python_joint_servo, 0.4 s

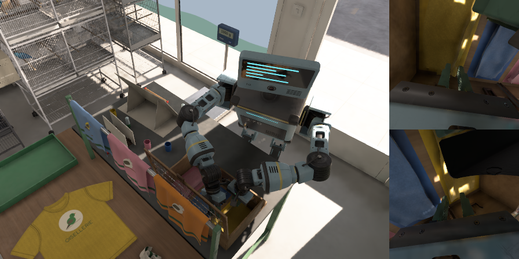R joints 130 15 -111 73 96 -47 -102, 674 -19 54, 36 32 -87, 25 87 43, 28. L joints 129 15 -103 77 103 -77 45, 571 39 53, -2 -9 -100, -26 -96 9, 18. Torso joints 340. Base. Camera 1262 180 1242, -62 -33 -72, -47 88 0
right.servo_j([2.271, 0.266, -1.937, 1.272, 1.669, -0.814, -1.785])
right.gripper.move(0.028)
left.servo_j([2.252, 0.257, -1.806, 1.352, 1.800, -1.338, 0.786])
left.gripper.move(0.018)
torso.move(0.340)
base.move(0.000, 0.000, 0.000)

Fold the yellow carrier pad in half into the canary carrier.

right.servo_j([2.227, 0.247, -1.949, 1.244, 1.646, -0.783, -1.783])
right.gripper.move(0.024)
left.servo_j([2.216, 0.251, -1.826, 1.348, 1.776, -1.304, 0.787])
torso.move(0.342)
